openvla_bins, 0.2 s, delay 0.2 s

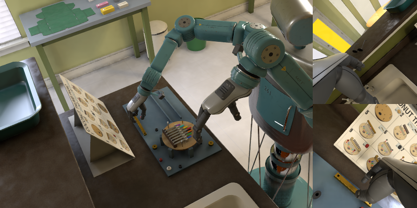R -83 70 1523, 12 72 68, -90 37 -23, 12, tips 15 28 125, 15 65 126, 6 43 74. L 151 55 812, 13 72 68, 89 -39 25, 96, tips 15 12 123, 21 -106 124, 4 -106 125. Base. Camera 1137, -13 -72 -68

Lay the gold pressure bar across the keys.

129 135 134 128 128 128 32 128 128 128 128 128 128 128 128 128 128 128 128 128 128 128 255 128 128 128 128 128 128 128 128 128 128 128 128
